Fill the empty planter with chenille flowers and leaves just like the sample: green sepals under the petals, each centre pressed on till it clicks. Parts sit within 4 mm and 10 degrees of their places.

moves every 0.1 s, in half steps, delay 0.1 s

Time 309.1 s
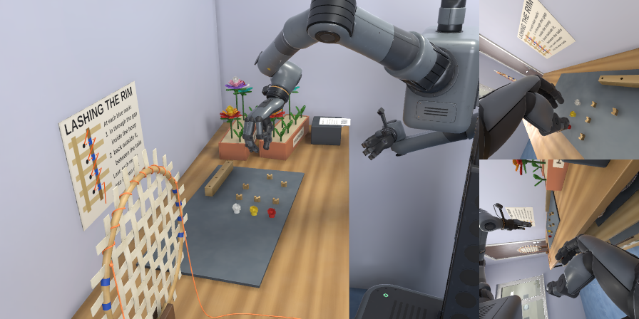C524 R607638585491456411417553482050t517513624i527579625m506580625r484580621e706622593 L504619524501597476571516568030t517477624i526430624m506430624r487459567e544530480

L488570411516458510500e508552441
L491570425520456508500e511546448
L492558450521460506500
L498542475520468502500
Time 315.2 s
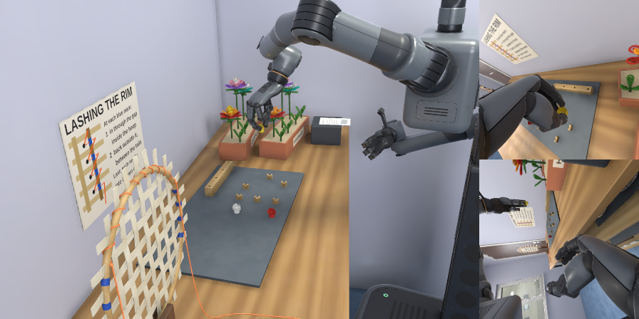C524 R607638585491456411417553482050t517513624i527579625m506580625r484580621e706622593 L509612575505600502589495546012t517468623i525438625m506440624r486458557e537530504

L526468607503524501500
L528470607501524502500
L531474608501526504500
L530480600501524504500e517496572
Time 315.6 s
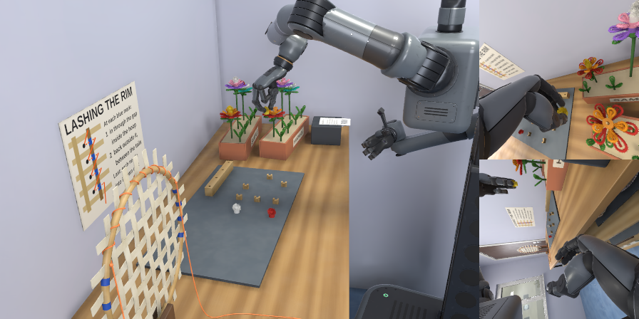C524 R607638585491456411417553482050t517513624i527579625m506580625r484580621e706622593 L515606599503600501596497528012t517468623i525438625m506440624r486458557e538530521

L529488583501522504500
L525500557499520504500
L517510532499518504500
L509512516499512504500
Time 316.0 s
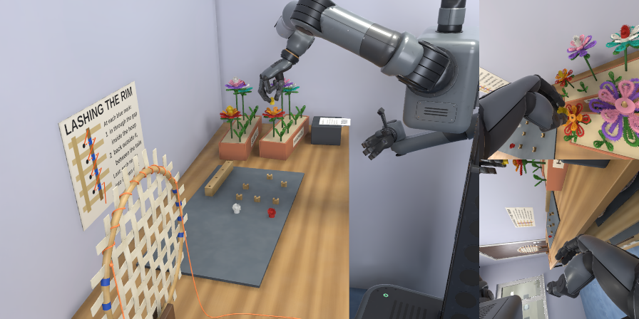C524 R607638585491456411417553482050t517513624i527579625m506580625r484580621e706622593 L520605613501600499599500513012t517468623i525438625m506440624r486458557e541530531

hold
hold
hold
hold
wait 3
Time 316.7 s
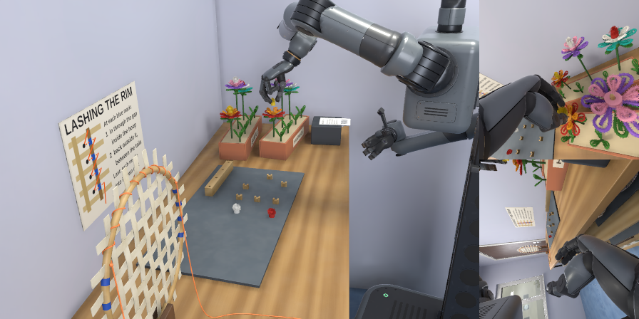C524 R607638585491456411417553482050t517513624i527579625m506580625r484580621e706622593 L521606614499600499599501512012t517468623i525438625m506440624r486458557e541530532

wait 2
L503510495
L503518491
L502514493
hold
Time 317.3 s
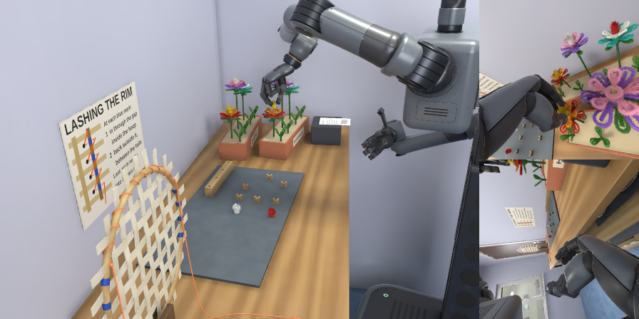C524 R607638585491456411417553482050t517513624i527579625m506580625r484580621e706622593 L521609612499600499599501511012t517468623i525438625m506440624r486458557e540531531

hold
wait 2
L497502499
hold
L500504500
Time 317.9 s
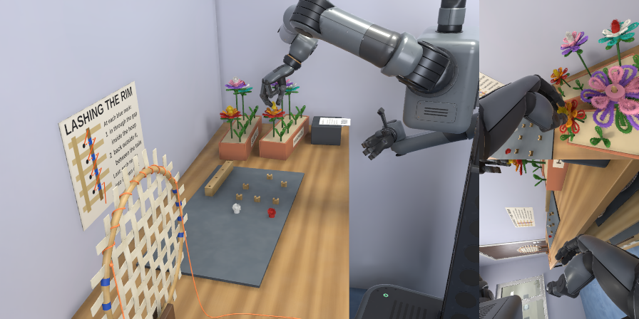C524 R607638585491456411417553482050t517513624i527579625m506580625r484580621e706622593 L521609612499600499599501511012t517468623i525438625m506440624r486458557e540531531

hold
L500504500
L500504500
L499504504
